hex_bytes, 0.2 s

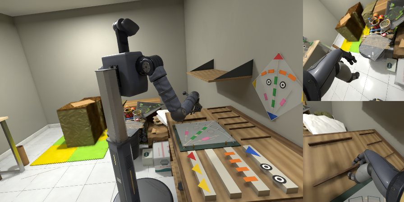R 306 496 1240, -28 94 20, 72 7 69, 16, tips 15 25 124, 15 69 126, 7 44 74, -10 40 66, -21 39 59. L -250 318 1615, 0 100 0, 72 0 -69, 33, tips 15 -23 125, 24 -71 126, 6 -71 125, -10 -40 66, -21 -39 59. Base. Camera 1427, -3 27 96, 99 11 0

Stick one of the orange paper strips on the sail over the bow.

800800800800800800D3C800800800800800800800800800800800800800800800800800800800800800A8F800800800800800800800800800800800800800800800800800800
